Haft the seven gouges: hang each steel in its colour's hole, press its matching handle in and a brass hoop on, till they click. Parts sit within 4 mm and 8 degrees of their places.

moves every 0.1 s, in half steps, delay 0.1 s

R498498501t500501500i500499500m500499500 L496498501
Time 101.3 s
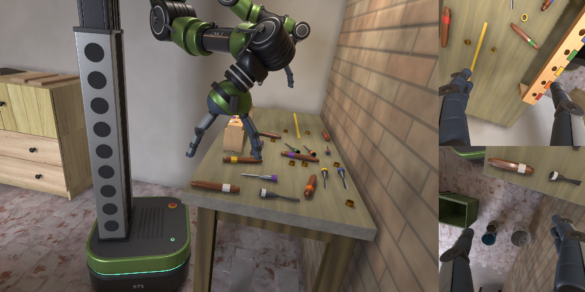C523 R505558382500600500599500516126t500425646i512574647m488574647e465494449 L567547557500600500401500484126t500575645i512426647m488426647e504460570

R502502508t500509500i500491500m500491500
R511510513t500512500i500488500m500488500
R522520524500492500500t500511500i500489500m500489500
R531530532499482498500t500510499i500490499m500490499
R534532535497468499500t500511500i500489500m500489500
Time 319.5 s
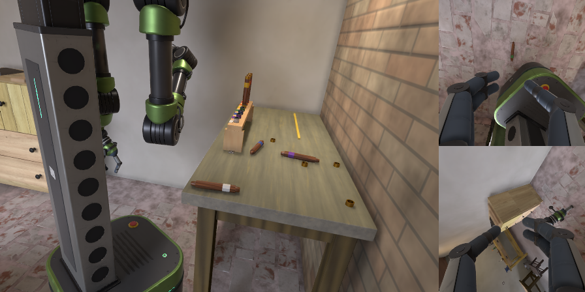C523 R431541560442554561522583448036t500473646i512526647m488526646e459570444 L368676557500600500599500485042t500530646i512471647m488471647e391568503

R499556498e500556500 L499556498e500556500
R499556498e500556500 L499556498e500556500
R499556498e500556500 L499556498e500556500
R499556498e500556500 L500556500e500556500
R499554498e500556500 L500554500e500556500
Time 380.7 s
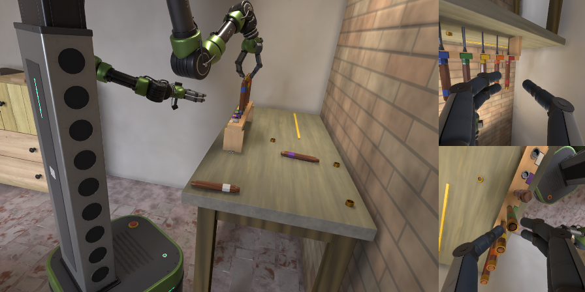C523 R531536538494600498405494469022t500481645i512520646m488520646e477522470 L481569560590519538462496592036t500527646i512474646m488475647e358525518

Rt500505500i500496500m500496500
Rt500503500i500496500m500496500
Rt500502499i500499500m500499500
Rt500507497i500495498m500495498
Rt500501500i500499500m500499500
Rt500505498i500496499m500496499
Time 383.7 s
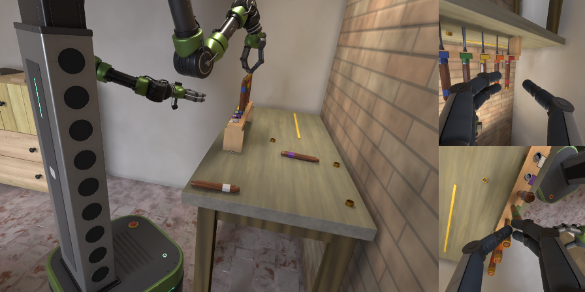C523 R535531537496600500405496470003t500490644i512509646m488510646e479521472 L481569560590519538462496592036t500527646i512474646m488475647e358525518

R583564459507504489500m500510500
R568594457
R554612458503500495500
R545616458
R545618458
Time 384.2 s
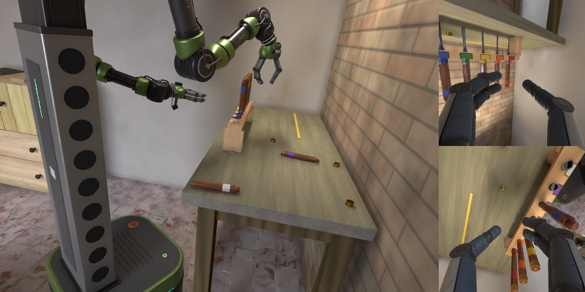C523 R551542530502600505404503472036t500473646i512526647m488526647e480523465 L481569560590519538462496592036t500527646i512474646m488475647e358525518

R547618458500500500500
R552618458499500503500
R549620463
R541622470497498503500
R531622478494496502500
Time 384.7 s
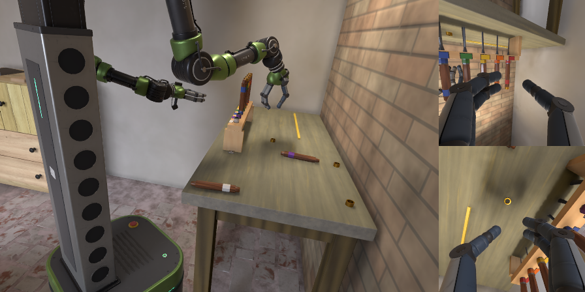C523 R560564523501600504404502472036t500473646i512526647m488526647e479524460 L481569560590519538462496592036t500527646i512474646m488475647e358525518

R519620486494496500500
R510604493493496498500
R503580495
R499552498
hold
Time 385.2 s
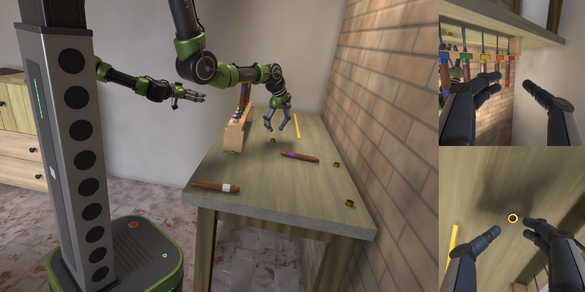C523 R566588519500600500405500469036t500473646i512526647m488526647e482523461 L481569560590519538462496592036t500527646i512474646m488475647e358525518

hold
hold
hold
R497508499
R497520499
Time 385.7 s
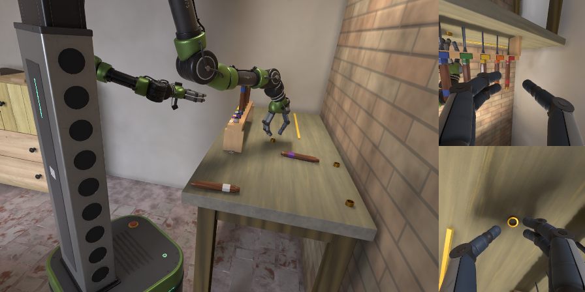C523 R566592519500600500405500469036t500473646i512526647m488526647e482523461 L481569560590519538462496592036t500527646i512474646m488475647e358525518

R497532499
R499538498
R500536500503500501500
R500528500
hold
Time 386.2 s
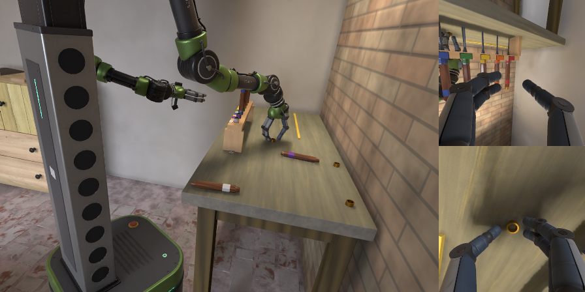C523 R566599519500600500405500469036t500473646i512526647m488526647e483523461 L481569560590519538462496592036t500527646i512474646m488475647e358525518

R497508499500500500500
hold
Rt500504500i500496500m500496500
Rt500512500i500488500m500488500
hold
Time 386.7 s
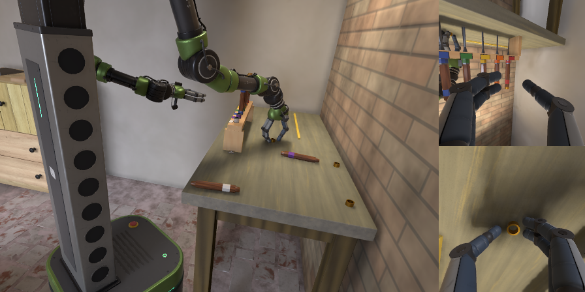C523 R566600519500600500405500469035t500473646i512526647m488526647e484522462 L481569560590519538462496592036t500527646i512474646m488475647e358525518

Ri500492500m500492500
Rt500512495i500491497m500491497
Rt500522489i500483493m500483493
Rt500524488i500481492m500481492
Ri500481492m500481492
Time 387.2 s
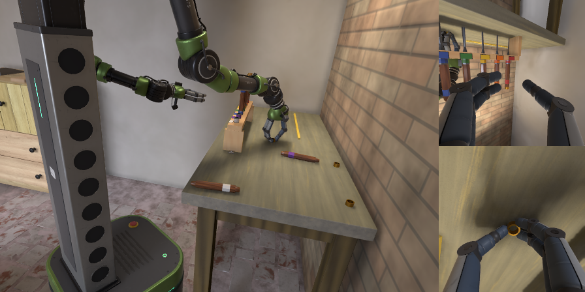C523 R566600519500600500405500469011t500486644i512515646m488514646e484522462 L481569560590519539462496592036t500527646i512474646m488475647e358525518

Rt500523488i500480491m500481491
hold
Rm500482492
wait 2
R497486499
R499470498
R503438495502502499500
R507408489504504501500
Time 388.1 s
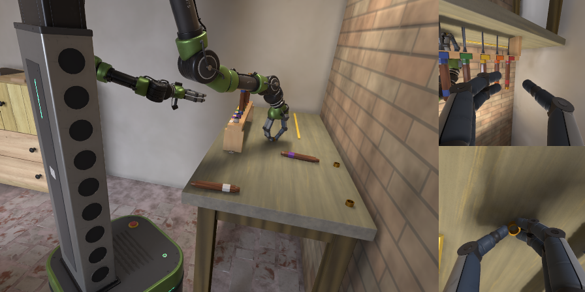C523 R566598519500600500405500469010t500487643i512515646m488513646e483523462 L481569560590519538462496592036t500527646i512474646m488475647e358525518

R509384482509506501500
R506374479509508503500
R484372490508506499500
R461376504505504496500
R440380517503500495500
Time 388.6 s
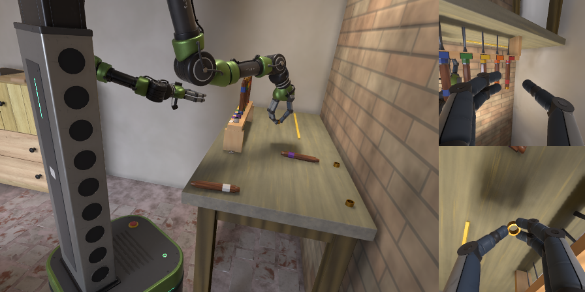C523 R566575517500600506404501473010t500487643i512515646m488513646e481524458 L481569560590519538462496592036t500527646i512474646m488475647e358525518

R432380524500498494500
R431378528
R434378530
R436378531498498501500t500522489i500479490m500481491
R436380529499498504500
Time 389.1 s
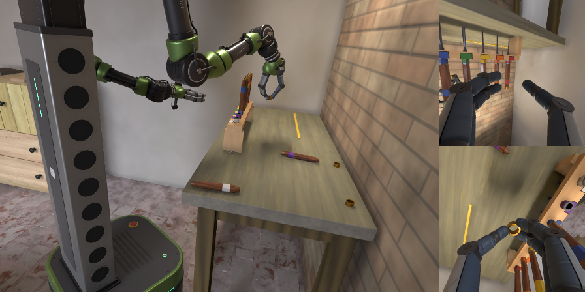C523 R554551522503600506404505473010t500487643i512515646m488513646e476525458 L481569560590519539462496592036t500527646i512474646m488475647e358525518

R424390526496498508500
R412406520495498510500
R400436509491496511500
R396470497487496512500
R415498489488496510500
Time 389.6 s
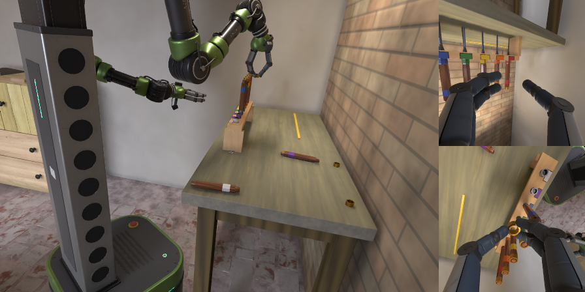C523 R538533526499600503404499471010t500487643i512515646m488513646e476524463 L481569560590519539462496592036t500527646i512474646m488475647e358525518

R440514490492496509500
R468516491496498506500
hold
R493504498
hold
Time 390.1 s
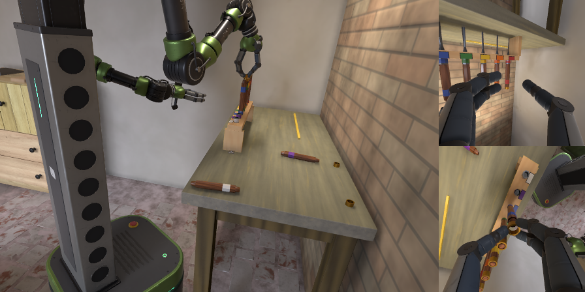C523 R528534525494600498405494469010t500487643i512514646m488513645e473525462 L481569560590519538462496592036t500527646i512474646m488475647e358525518

hold
hold
R499504498
R499510498
R499518498
R499520498t500516493i500483493m500485494
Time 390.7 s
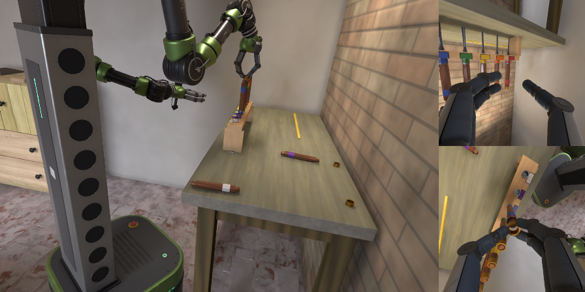C523 R528535525494600498405493469010t500487643i512515646m488513645e472525461 L481569560590519538462496592036t500527646i512474646m488475647e358525518

R499522498t500506498i500494498m500495498
R499520498t500499500i500501500m500501500
R497516499t500498500i500502500m500502500
Rt500498500i500503500m500503500
Rt500497500i500504500m500504500
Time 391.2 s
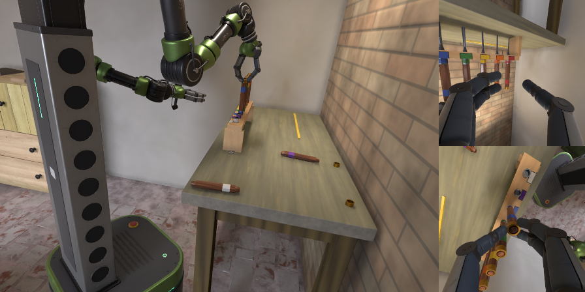C523 R528539525494600498405493469014t500484644i512516646m488515646e471525459 L481569560590519538462496592036t500527646i512474646m488475647e358525518

R499500498t500490500i500509500m500510500
Rt500491501i500507500
hold
Rm500503501
R497496499
R497482497
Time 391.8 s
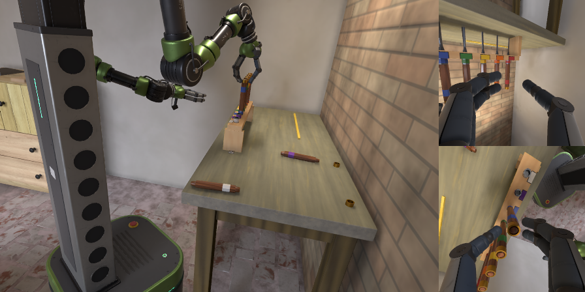C523 R528540525494600498405493469034t500474645i512525646m488525646e471525459 L481569560590519538462496592036t500527646i512474646m488475647e358525518

R497468497t500503500i500497500m500496500
R499468496t500511501i500489501m500488500
Rm500488500
R499490498t500511500i500488500m500488500
Rt500508497i500493498m500493498
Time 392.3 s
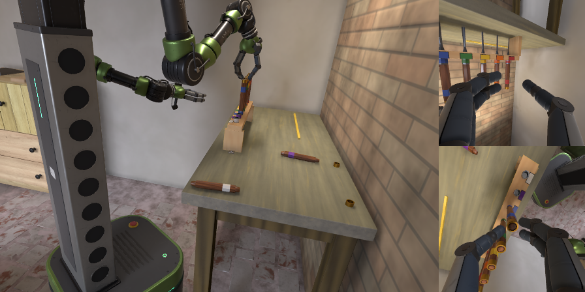C523 R528536524494600498405493469022t500480646i512520647m488519647e472525461 L481569560590519538462496592036t500527646i512474646m488475647e358525518

Rt500504500i500496500m500497500
R497500499t500507497i500494498m500494498
R497508499t500514494i500489496m500489496
R497520499t500499501i500500501m500500501
R497528499t500494503i500503502m500504502
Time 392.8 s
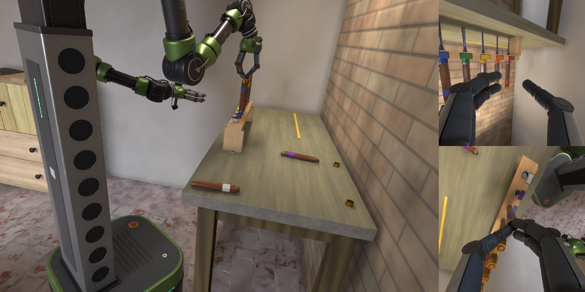C523 R528536524494600498405493469000t500494643i512507645m488507645e472525461 L481569560590519538462496592036t500527646i512474646m488475647e358525518

R499530498
Rt500492504i500505502m500505502
R499530496t500491504
Rt500489505i500506503m500506503
Rt500488505i500507503m500507503
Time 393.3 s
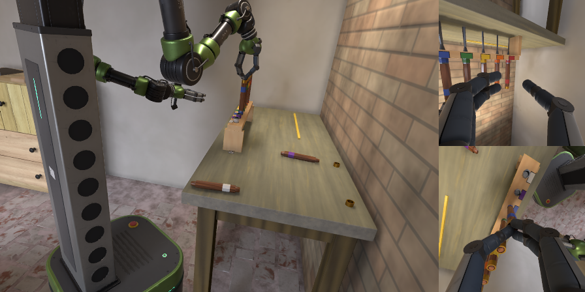C523 R528537524495600499405495469000t500496642i512507645m488507645e472525460 L481569560590518539462496592036t500527646i512474646m488475647e358525518

Rt500486506i500508503m500508503
hold
R499524498t500485506i500509504m500509504
R499514498t500484506i500510504m500510504
R499508498t500483506m500511504
R499504498t500481507i500511505
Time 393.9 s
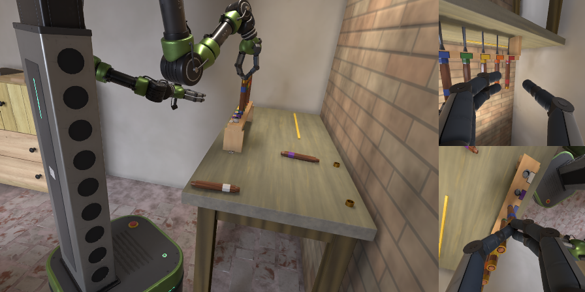C523 R528537524495600499405495469000t500495643i512507645m488507645e472525460 L481569560590518539462496592036t500527646i512474646m488475647e358525518

R499496498t500482506i500510504m500510504
R497484497i500498500m500499500
R508470498500502494500t500491503i500494498m500494498
R523454501504504480500t500497501
R541444504508504466500t500499497i500505498m500505498
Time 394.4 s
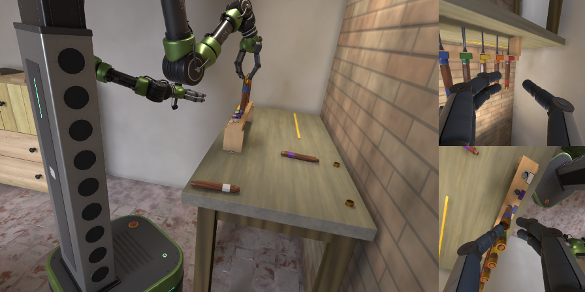C523 R528534524495600498405494470021t500476649i512514648m488514648e472525461 L481569560590519538462496592036t500527646i512474646m488475647e358526518

R553448502509506457500t500496496i500514499m500514499
R563464499510508453500t500496497
R570486495512510452500t500497498
R575516491511508450500
R580546487509506451500
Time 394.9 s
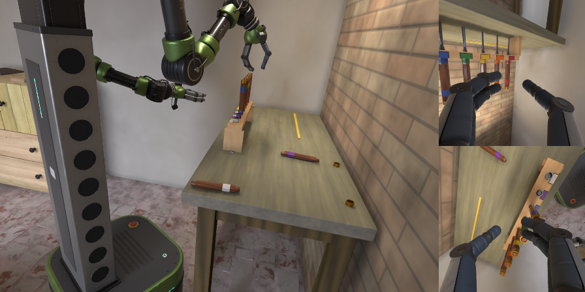C523 R539526525521598504406522474035t500473646i512525647m488525646e471525460 L481569560590519538462496592036t500527646i512474646m488475647e358525518

R578576481509502449500
R576598476507496449500
R572612469508488451500
R570618463506482452500
R569622459503474457500
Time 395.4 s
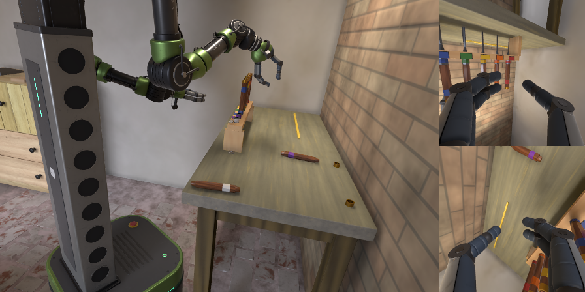C523 R556540522552585509418553478037t500472645i512526647m488526646e463528447 L481569560590519538462496592036t500527646i512474646m488475647e358525518

R570622455500470462500
R564622450497462472500
R560618445492456482500
R550600446489458491500
R536576455489466499500
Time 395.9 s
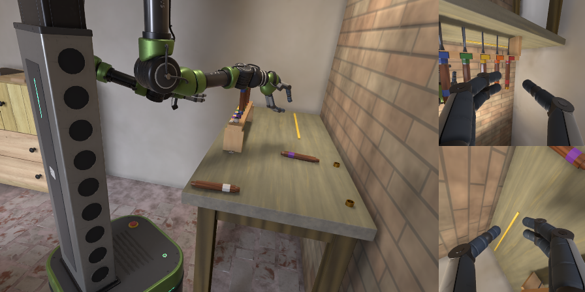C523 R571562514568569522440571463037t500472645i512526647m488526646e456528440 L481569560590519538462496592036t500527646i512474646m488475647e358525518

R522554464490474503500
R516540470492480507500
R514534472490482507500
R516534470488482510500
R519540462483476514500
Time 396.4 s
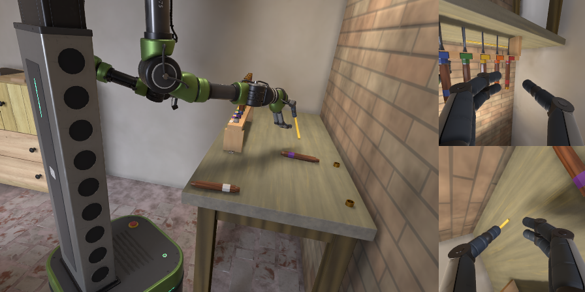C523 R577575506563572530448567448037t500472645i512526647m488526646e458528442 L481569560590519538462496592036t500527646i512474646m488475647e358525518

R525542452479470519500
R524540444476468524500
R523536440474468529500
R519530441472470532500
R514526445470472533500
